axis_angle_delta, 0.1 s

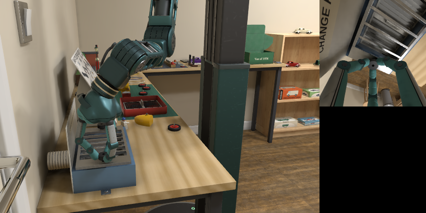R 303 381 87, 0 0 -100, -100 -6 0, 20, tips 0 -17 151, 16 9 151, -16 9 151. Base. Camera 238 1001 401, -11 -95 -30, -99 12 0

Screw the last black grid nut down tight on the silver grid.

position: -0.1 0.0 0.0; rotation: -0.01 0.01 -1.00 28.0; gripper: 0.5; thumb: 0.0 0.9 -0.4; index: -1.5 -0.9 -0.7; middle: 1.4 -0.9 -0.7
base: 0.0 0.0 0.0
